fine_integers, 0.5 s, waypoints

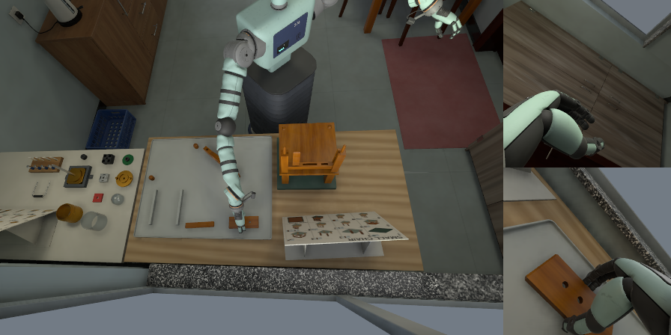R 507 -649 796, 0 0 -100, 79 -61 0, 51, tips 13 5 105, 18 69 106, 3 69 105. L 523 442 1164, 38 24 -89, -89 -16 -42, 24, tips 12 -21 105, 18 -58 105, 3 -57 105. Base. Camera 787 -633 2007, -36 14 -92, 61 78 -12
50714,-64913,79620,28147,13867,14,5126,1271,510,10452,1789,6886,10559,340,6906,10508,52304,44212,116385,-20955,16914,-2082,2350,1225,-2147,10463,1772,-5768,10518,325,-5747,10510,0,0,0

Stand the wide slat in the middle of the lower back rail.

48357,-63057,86620,28183,13996,66,3675,1277,1919,10356,1775,6024,10505,340,6402,10449,52251,44167,116367,-20975,16920,-2098,3291,1225,-1661,10464,1771,-6239,10518,326,-6218,10510,-36,-42,5
